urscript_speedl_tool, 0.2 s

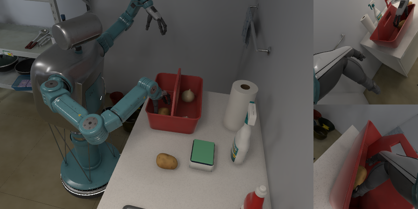R 33 772 891, 15 99 -8, 47 0 88, 96, tips 15 -11 123, 21 104 125, 4 104 125. L -5 567 1372, 0 100 0, -83 0 55, 96, tips 15 12 123, 21 -106 124, 4 -106 125. Camera 840, 1 64 77, 100 -1 0

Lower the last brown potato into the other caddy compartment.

speedl(in_tool([-0.030, -0.003, -0.203, 0.00, 0.00, 0.00]), a=5) # right
rq_move(0) # right
set_thumb([0.000, 0.000, 0.000]) # right
set_index([0.000, 0.000, 0.000]) # right
set_middle([0.000, 0.000, 0.000]) # right
speedl(in_tool([0.000, 0.000, 0.000, 0.00, 0.00, 0.00]), a=5) # left
rq_move(0) # left
set_thumb([0.000, 0.000, 0.000]) # left
set_index([0.000, 0.000, 0.000]) # left
set_middle([0.000, 0.000, 0.000]) # left
